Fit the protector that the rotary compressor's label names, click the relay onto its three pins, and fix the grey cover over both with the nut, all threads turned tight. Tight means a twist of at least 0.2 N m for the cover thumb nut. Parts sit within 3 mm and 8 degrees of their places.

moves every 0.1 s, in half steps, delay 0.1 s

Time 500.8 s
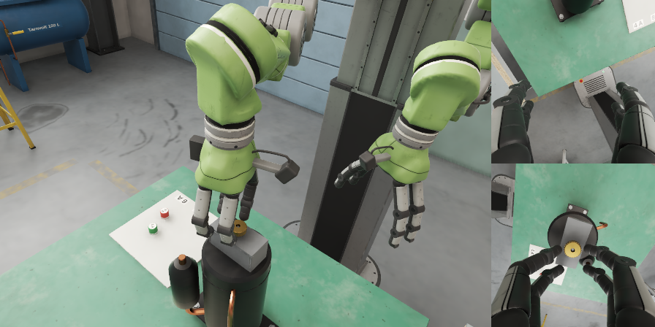C538 R498598334500600500485500401032t518476646i518524647m482524647r482476647e518552407 L563610358489599500457495590126t518574647i518426647m482426647r482574647e616575413

R504498485500380500500
R505500487500380500500
R509500489498380501500
R513498491498380501500
R517498493500380500500
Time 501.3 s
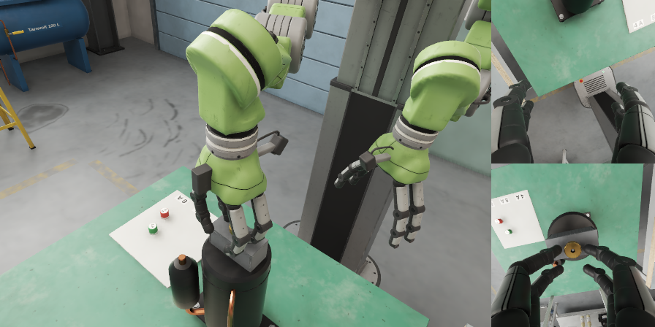C538 R499598330500600499579500439032t518476646i518524647m482524647r482476647e518554404 L563610358489599500457495590126t518574647i518426647m482426647r482574647e616575413

R518498497500380500500
R519498499500380500500
R518498504500380500500
R517498507500380500500
R515498511498380501500
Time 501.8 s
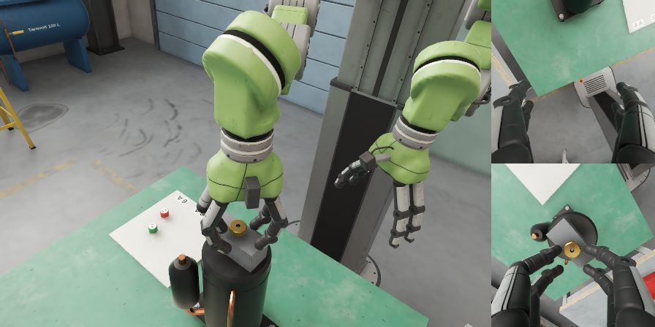C538 R504598330500600500592500539032t518476646i518524647m482524647r482476647e520557402 L563610358489599500457495590126t518574647i518426647m482426647r482574647e616575413

R515500514498380501500
R511500519501382502500e505510511
R507498520501382502500
R504498519500380500500
R501500522500382500500
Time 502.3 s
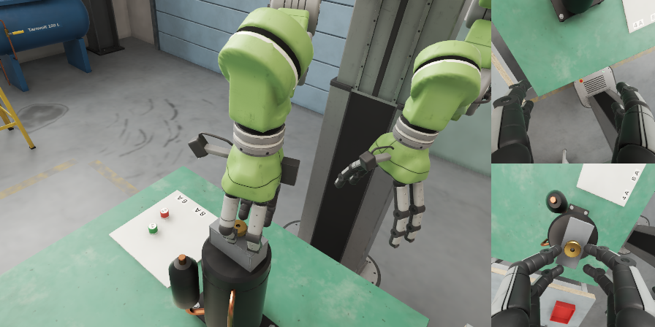C538 R507598333500600500511500599032t518476646i518524647m482524647r482476647e521561405 L563610358489599500457495590126t518574647i518426647m482426647r482574647e616575413

R498498518500400500500
R498498514500422500500
R497498510500456500500
hold
R500498503500498500500
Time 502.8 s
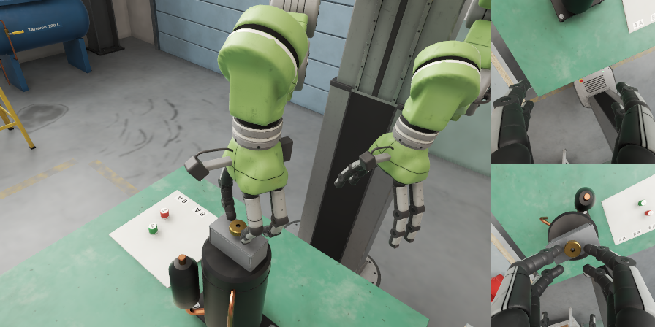C538 R506598336500600500455500589032t518476646i518524647m482524647r482476647e521564407 L563610358489599500457495590126t518574647i518426647m482426647r482574647e616575413

hold
hold
R502498503500504500500t500502501i500497500m500497500r500503500
R501498502500510500500t500507501i500491500m500491500r500509500
R503498500500522500500t500506500i500495500m500498500r500505500
R503498498500540500500t500505498i500493498m500492498r500507498
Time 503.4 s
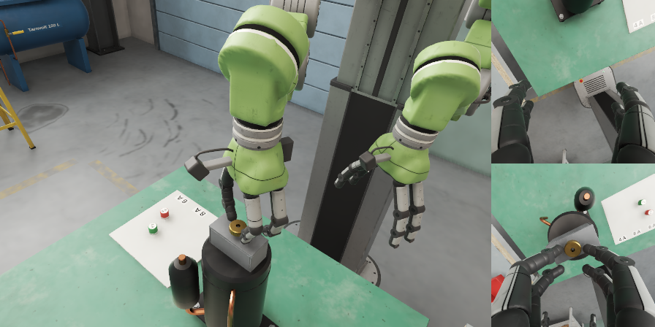C538 R506598336500600500459500591024t518480647i518520647m482519647r482481647e521563406 L563610358489599500457495590126t518574647i518426647m482426647r482574647e616575413

R503500493500572500500t500508497i500487496m500488496r500511496
R501498487500602500500t500511496i500483494m500484494r500515494
R497498485500618500500i500485494r500511496
R494498485500622500500t500511496i500485494
R491498487498622501500m500496499r500504499
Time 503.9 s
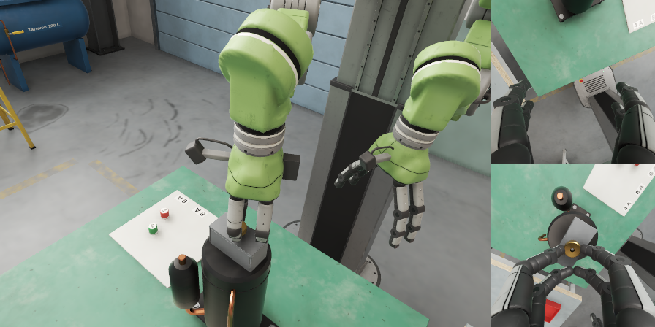C538 R506599332500600500535500594020t518481646i518517646m482506642r482493642e521558404 L563610358489599500457495590126t518574647i518426647m482426647r482574647e616575413

R487496489498622501500
R484496494498622501500
R482498496499622498500
R481498501499622498500
R482496506500622500500
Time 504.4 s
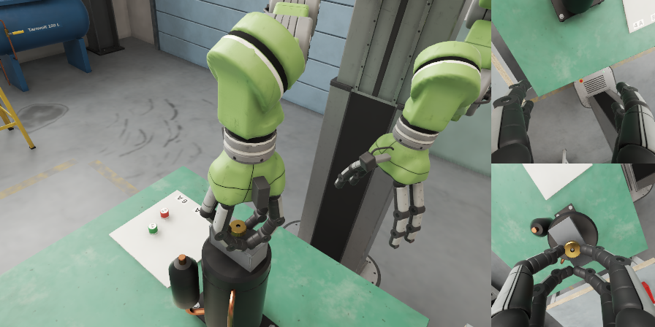C538 R503599329500600500599500513020t518482646i518517646m482506643r482493643e519552403 L563610358489599500457495590126t518574647i518426647m482426647r482574647e616575413

R483496510500622500500
R484496512500622500500
R486496518500622500500
R490498520500622500500
R494498522500622500500
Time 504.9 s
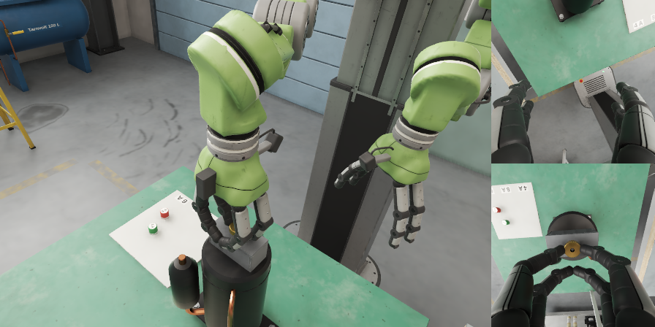C538 R498599331500600500558500419020t518482646i518518646m482506643r482493643e518547406 L563610358489599500457495590126t518574647i518426647m482426647r482574647e616575413

R496496522500622500500
R502496523500622500500e502490516
R506496523500622500500e502504516
R510498520499622498500e503506515
R513496518499622498500e505502514
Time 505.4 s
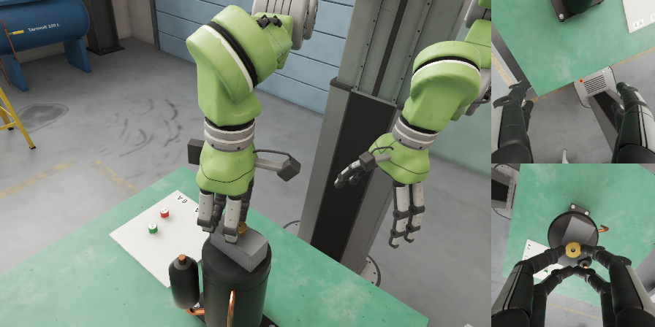C538 R498599336500600500446500416020t518482646i518518646m482506643r482493643e519546411 L563610358489599500457495590126t518574647i518426647m482426647r482574647e616575413

R516496516500622500500e507504510
R518496512500622500500e507502507 Le499504498
R520496508500622500500e506500505
R520496503499622498500i499483494e507500503
R520496500499622498500e507494500 Le499502498
